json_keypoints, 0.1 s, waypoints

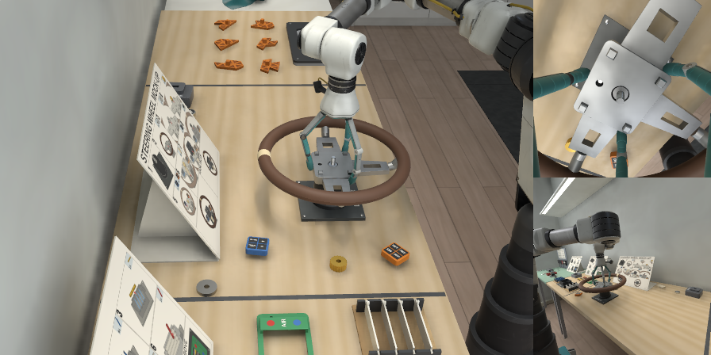R 399 -241 105, 0 0 -100, -100 3 0, 107, tips 0 -52 199, 56 32 200, -55 31 199. Base. Camera 674 1003 957, -8 -81 -58, -100 8 2
{"arm": {"points": [399.1, -241.3, 225.2, 462.3, -242.6, 105.0, 335.1, -239.4, 105.5], "thumb": [0.0, -52.3, 198.8], "index": [55.6, 32.1, 199.6], "middle": [-55.3, 31.1, 199.4]}, "base": [0.0, 0.0, 0.000]}

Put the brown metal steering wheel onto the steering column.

{"arm": {"points": [398.5, -240.5, 224.4, 465.8, -242.6, 104.2, 330.4, -239.3, 104.6], "thumb": [0.0, -57.8, 198.9], "index": [60.3, 35.0, 199.5], "middle": [-59.6, 34.1, 199.3]}, "base": [-0.1, 0.3, 0.000]}
